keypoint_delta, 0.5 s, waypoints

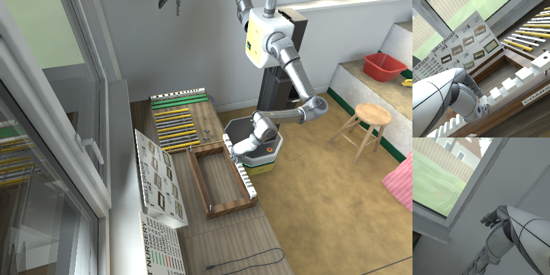R -240 608 1721, -41 90 -12, -90 -43 -11, 104, tips 9 -10 133, 25 112 135, 7 113 135, -11 113 131. L 164 979 768, -1 100 -2, 96 2 29, 7, tips 16 -35 134, 17 -68 135, 7 -48 67, -11 -47 60. Base. Camera 1101, 0 73 69, 100 0 0

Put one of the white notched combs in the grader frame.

R499500500501500499501500499t500500500i500500500m500500500r500500500 L500508500493501498507501502t502461481i508540479m500500500r500501500 B500500500
